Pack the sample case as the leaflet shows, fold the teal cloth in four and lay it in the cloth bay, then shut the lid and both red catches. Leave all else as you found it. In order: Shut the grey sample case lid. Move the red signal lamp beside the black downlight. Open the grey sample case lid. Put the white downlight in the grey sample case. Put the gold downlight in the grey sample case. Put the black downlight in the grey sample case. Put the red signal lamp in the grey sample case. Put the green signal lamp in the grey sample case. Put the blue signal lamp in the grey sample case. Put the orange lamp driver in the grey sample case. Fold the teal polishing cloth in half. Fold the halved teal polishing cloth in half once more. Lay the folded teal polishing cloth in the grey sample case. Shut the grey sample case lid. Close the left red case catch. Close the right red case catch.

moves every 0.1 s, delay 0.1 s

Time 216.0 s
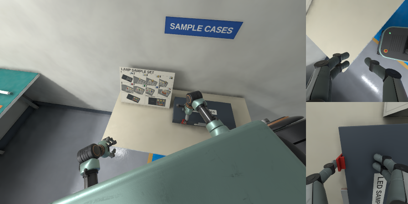C557 R560701352500600502514498599083t500446645i512547646m488546646e580625277 L438697296510593535545527415036t500527645i512474647m488474647e460627203 E480557

R500511497t500520500i500486500m500487500
Rt500535496i500476498m500476498
Rt500543492i500469496m500469496
R500511497496500500500m500473496
R501510501t500539490i500478496m500478496
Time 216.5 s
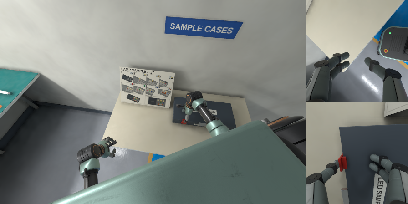C557 R560701351500600501514499599062t500455645i512534644m488532644e580625277 L438697296510593535545527415036t500527645i512474647m488474647e460627203 E480557

Rt500527494i500492500m500493500
R502507509t500517497i500503503m500503503
Rt500509499i500511505m500512505
R502507510t500504500i500515505m500515505
Rt500502501i500517506m500517506
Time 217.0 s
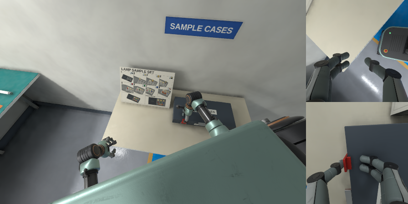C557 R560702350499600497514503599033t500463644i512515640m488513641e580625278 L438696296511593536545527415036t500527645i512474647m488474647e460627204 E480557

Rt500502500i500518505m500518505
Rt500503500i500517505m500517505
Rt500503500i500516505
Rt500503500i500515505m500515505
R501507504i500515504m500515504
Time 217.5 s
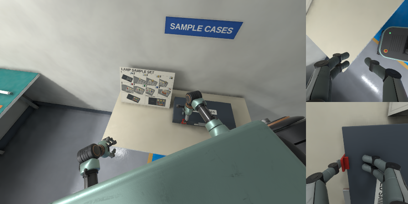C557 R560701351500600498514502599046t500457645i512520642m488519642e580625278 L438696296511593535545527415036t500527645i512474647m488474647e460627203 E480557

R501503501t500501500i500519504m500519504
R501497498t500496500i500524504m500525504
R500490495t500493500i500524503m500525503
R499485489t500493500i500518501m500519501
R497484480i500508500m500509500
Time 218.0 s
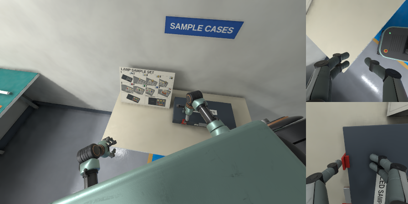C557 R559699348500600498514502599072t500453645i512542647m488542647e581624274 L438696295510593535545527415036t500527645i512474647m488474647e460627201 E480557

R502489475502500499500m500503500
R518497476509501498500
R534504479515501497500
R541507480517501496500
R543507480518501495500
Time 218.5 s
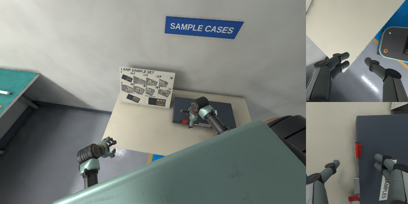C557 R567696338503599510515490598084t500449645i512550647m488551647e594621260 L438696295511593535545527415036t500527645i512474647m488474647e460627202 E480557

R542506480519501495500
R541506479519501495500
R541506479519501495500
R541506480518500496500
R538506483517500496500
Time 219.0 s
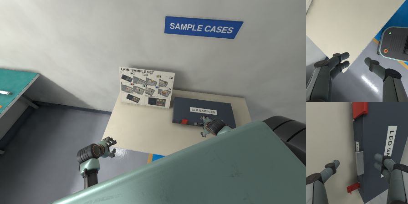C557 R589699329512590542514456589084t500449645i512550647m488550647e612605243 L438696295510593535545527415036t500527645i512474647m488474647e460627202 E480557

R536506484516501496500
R532506487514501497500
R531505488512501497500
R531505490511501497500
R532505491510501497500
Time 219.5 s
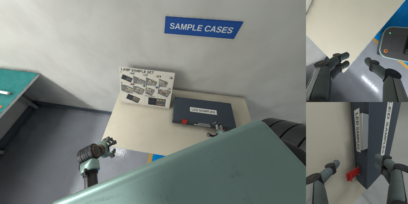C557 R608703322517575564511434574084t500449645i512550647m488550647e615598235 L437696295510593535545527415036t500527645i512474647m488474647e460627202 E480557

R532504492509500497500
R531504493509500497500
R522503495507500498500
R509501498
R502499500
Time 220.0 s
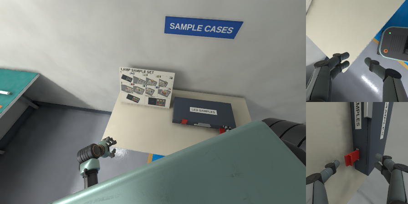C557 R625705318520563575508423563084t500449645i512550647m488550647e613599234 L437696295510593535545527415036t500527645i512474647m488474647e459627202 E480557

R500499500501501500500
hold
hold
hold
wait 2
R498498500
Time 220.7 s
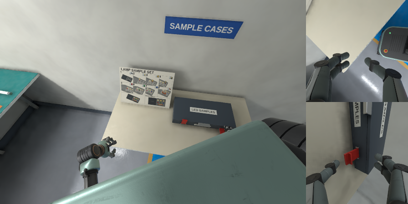C557 R625705318521562576509422562084t500449645i512550647m488550647e613600234 L438696295510593535545527415036t500527645i512474647m488474647e460627202 E480557

hold
hold
R500502507
R501504515
R502505519
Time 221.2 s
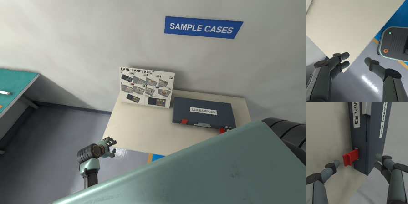C557 R625706320521562576509422562084t500449645i512550647m488550647e613601235 L438696295510593535545527415036t500527645i512474647m488474647e460627202 E480557

R503504517499500499500
R502500512496500500500
R501495507492500501500t500501500
R500493504490500501500
R500492504490500501500
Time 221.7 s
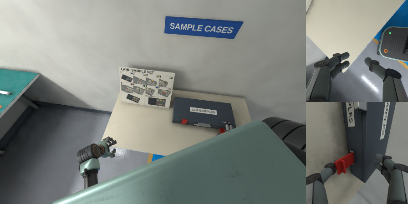C557 R627706327520568571509427568085t500448645i512550647m488550647e614602240 L438696295510593535545527415036t500527645i512474647m488474647e460627202 E480557

R499493504490500502500
R499493504490500502500
R500493504489500501500
R501492506488500501500
R500492507487500502500
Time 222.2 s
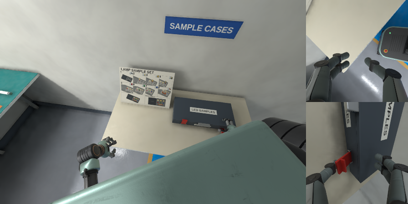C557 R627703329519581556511441580084t500449645i512550647m488550647e621594246 L437696295510593535545527415036t500527645i512474647m488474647e460627202 E480557

R500492508486500502500
R501493510485500502500
R501494512483500503500
R501495512483501503500
R501497513482500503500
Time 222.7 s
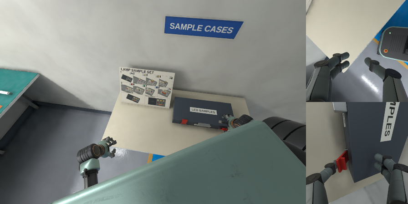C557 R628700334515594532513466593084t500449645i512550647m488550647e625589259 L437696295510593535545527415036t500527645i512474647m488474647e459627202 E480557

R501499512483500503500
R500500511483500503500
R500500509483500502500
R499501506487500502500
R498505502493500501500
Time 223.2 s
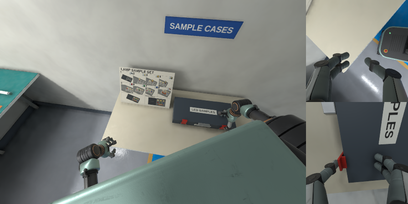C557 R628700340510599502514497599084t500448645i512549646m488550647e619598271 L437696295510593535545527415036t500527645i512474647m488474647e460627202 E480557

R499509499
R499511498
R499511498
Rt500503500i500501502
Ri500501503
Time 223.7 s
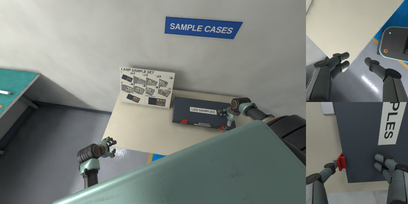C557 R629701341510600501514497599085t500448645i512550645m488550647e616601275 L438697296510593535545527415036t500527645i512474647m488474647e460627203 E480557

hold
Rt500503501m500499500
Rt500501500i500493502m500492500
Rm500496500
R499510500m500496500
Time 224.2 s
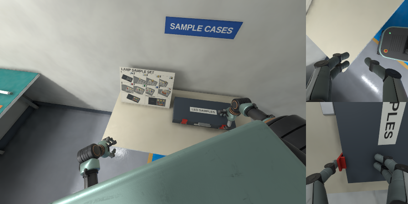C557 R629701341510600502514497599083t500448645i512549645m488547647e617600274 L438697296510593535545527415036t500527645i512474647m488474647e460627203 E480557

Ri500492502m500495500
Rt500509501
Rt500525499i500483501m500485499
Rt500539494i500472498m500475496
Rt500541492i500469497m500474495
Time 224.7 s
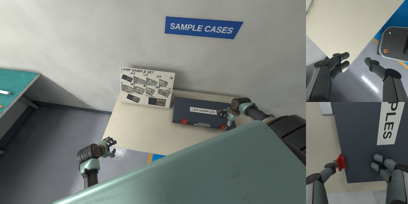C557 R629701342510600502515497599075t500450645i512547645m488539646e617600275 L438697296510593535545527415036t500527645i512474647m488474647e460627203 E480557

Rt500541490i500464496m500478495
Rt500536491i500469497m500489497
Rt500525495i500484500m500500501
Rt500515498i500500504m500509503
Rt500507500i500511506m500514504
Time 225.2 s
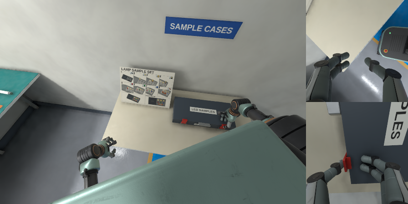C557 R629702340509600499514500599036t500463644i512517640m488515642e616601275 L438696296511593536545527415036t500527645i512474647m488474647e460627204 E480557

Rt500504500i500514506m500516504
Rt500503500i500516506m500515504
Rt500502500i500518506m500515504
Rt500502500i500518506
Rt500502500i500518506m500513504
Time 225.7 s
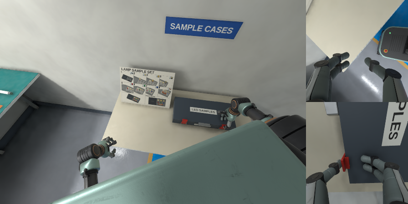C557 R629701340510600498514501599045t500458645i512517641m488522643e616601275 L438696296511593535545527415036t500527645i512474647m488474647e460627203 E480557

Rt500502500i500518505m500513503
R500505503t500502500i500519505m500514503
R500501501t500499500i500523505m500518503
R500494497t500494500i500527505m500521503
R500487494t500493500i500524503m500518501
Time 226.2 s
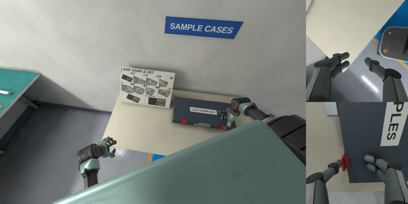C557 R628700339509600499514500599060t500455646i512529644m488535646e616600274 L438696295510593535545527415036t500527645i512474647m488474647e460627202 E480557

R499484487i500517501m500511500
R497484478i500507500
R493482485
R491475507
R489467527
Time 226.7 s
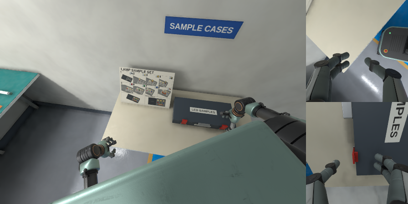C557 R626692334510599499514500599084t500449646i512550647m488549647e625588270 L437696295510593535545527415036t500527645i512474647m488474647e459627202 E480557

R488462534
R488458533
R488457528
R491466519
R495481509
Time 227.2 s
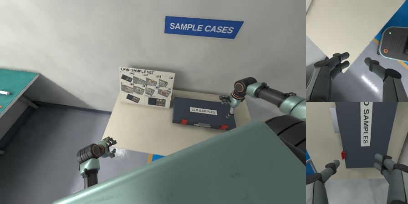C557 R620672350510599498514500599084t500449646i512550647m488550646e627578279 L437697295510593535545527415036t500527645i512474647m488474647e460627201 E480557

hold
R500499499
R500499499
hold
hold
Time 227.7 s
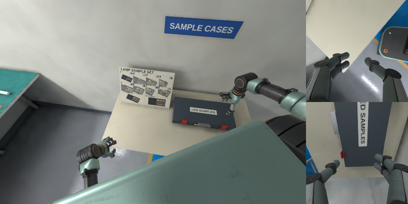C557 R620669351510600498514500599084t500449646i512550647m488550646e627577282 L437696295510593535545527415036t500527645i512474647m488474647e459627201 E480557

hold
hold
R500499497
hold
hold
hold
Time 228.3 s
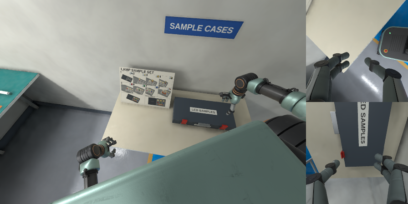C557 R620669351510600498514500599084t500449646i512550647m488550646e627576282 L437696295510593535545527415036t500527645i512474647m488474647e459627201 E480557

hold
hold
hold
hold
hold
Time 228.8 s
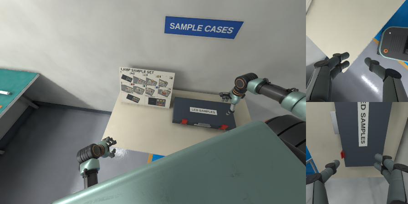C557 R620669351510600498514500599084t500449646i512550647m488550646e627576282 L437697295510593535545527415036t500527645i512474647m488474647e459627201 E480557

hold
hold
hold
hold
hold
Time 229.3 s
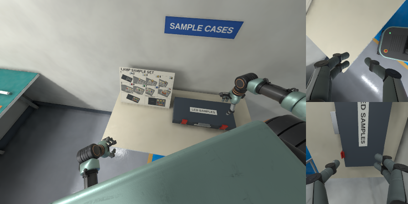C557 R620669351510600498514500599084t500449646i512550647m488550646e627576282 L437697295510593535545527415036t500527645i512474647m488474647e459627201 E480557

done
